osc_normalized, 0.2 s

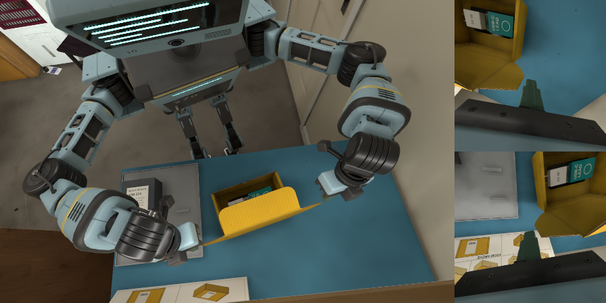R 605 -168 190, 17 17 -97, 1 98 18, 0. L 620 212 182, 16 -18 -97, 8 98 -17, 0. Base. Camera 647 -31 798, -38 6 -92, 36 93 -9

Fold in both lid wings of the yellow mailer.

[0.019, -0.008, -0.025, 0.002, -0.011, 0.002, 1.00, 0.017, 0.000, 0.007, 0.000, 0.000, 0.000, 1.00, 0.000, 0.000, 0.000]
